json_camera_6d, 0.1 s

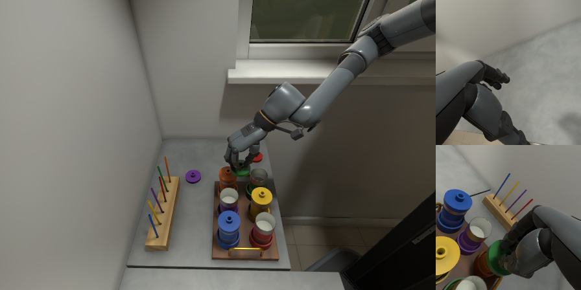R 70 57 661, -1 73 68, -96 18 -21, 8, tips 17 33 123, 24 56 125, 6 59 124, -14 42 56. L 285 298 239, 1 73 69, 87 -34 35, 96, tips 17 13 122, 29 -106 123, 6 -107 125, -18 -107 121. Base. Camera 686, -1 -73 -69
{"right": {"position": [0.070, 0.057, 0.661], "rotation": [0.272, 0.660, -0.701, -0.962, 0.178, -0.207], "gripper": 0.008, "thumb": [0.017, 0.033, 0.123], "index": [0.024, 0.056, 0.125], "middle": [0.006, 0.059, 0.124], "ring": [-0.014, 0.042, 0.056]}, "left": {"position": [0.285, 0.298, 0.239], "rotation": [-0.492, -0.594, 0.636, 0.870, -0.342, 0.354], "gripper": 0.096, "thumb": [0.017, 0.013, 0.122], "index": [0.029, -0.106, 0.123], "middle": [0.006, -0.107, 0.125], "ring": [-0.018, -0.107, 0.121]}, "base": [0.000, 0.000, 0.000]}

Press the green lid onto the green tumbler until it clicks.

{"right": {"position": [0.112, 0.064, 0.677], "rotation": [0.259, 0.661, -0.705, -0.966, 0.171, -0.194], "gripper": 0.000, "thumb": [0.018, 0.046, 0.119], "index": [0.023, 0.049, 0.123], "middle": [0.006, 0.055, 0.122], "ring": [-0.013, 0.042, 0.057]}, "left": {"position": [0.285, 0.298, 0.239], "rotation": [-0.492, -0.594, 0.636, 0.871, -0.342, 0.354], "gripper": 0.096, "thumb": [0.017, 0.013, 0.122], "index": [0.029, -0.106, 0.123], "middle": [0.006, -0.107, 0.125], "ring": [-0.018, -0.107, 0.121]}, "base": [0.000, 0.000, 0.000]}
